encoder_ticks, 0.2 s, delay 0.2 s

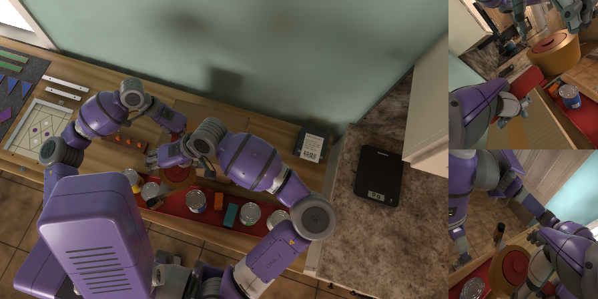R joints 135 35 -92 108 135 -65 -39, 353 12 391, 2 0 -100, -32 95 0, 96, tips 15 -26 115, 21 120 115, 4 121 116, -12 121 113. L joints 94 37 -57 90 105 -83 -41, 485 66 291, -2 -6 -100, 4 100 -6, 0, tips 43 -74 94, 20 -39 109, 5 -33 72, -8 -27 72. Torso joints 481. Base. Camera 153 -181 1219, 33 8 -94, 26 -97 1
3584,2451,1003,3282,3582,1309,1609,96,15,-26,115,21,120,115,4,121,116,-12,121,113,3116,2464,1396,3073,3242,1101,1583,0,43,-74,94,20,-39,109,5,-33,72,-8,-27,72,481,0,0,2048

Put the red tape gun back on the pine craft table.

3562,2461,970,3321,3547,1358,1607,96,15,-27,115,21,117,117,4,117,119,-12,117,115,3120,2461,1398,3066,3251,1094,1586,0,41,-95,64,19,-34,106,5,-33,71,-8,-24,68,480,0,0,2048
